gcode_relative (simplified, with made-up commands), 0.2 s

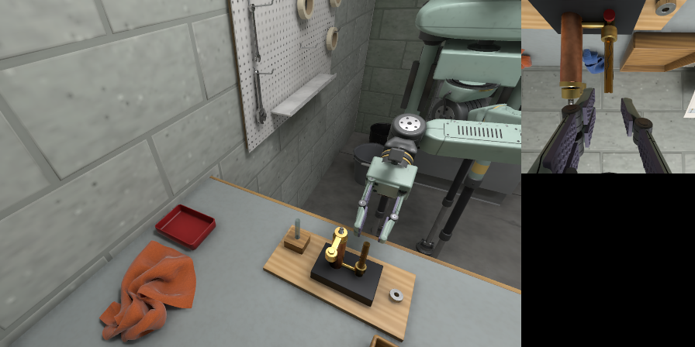R 825 -109 158, 94 1 -35, -1 100 0, 32. Base. Camera 1203 -82 559, -64 -47 -61, -54 84 -7

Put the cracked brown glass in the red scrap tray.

G91 G1 X5.9 Y0.3 Z-22.1 A-0.1 B-0.2 C0.5 S32.4
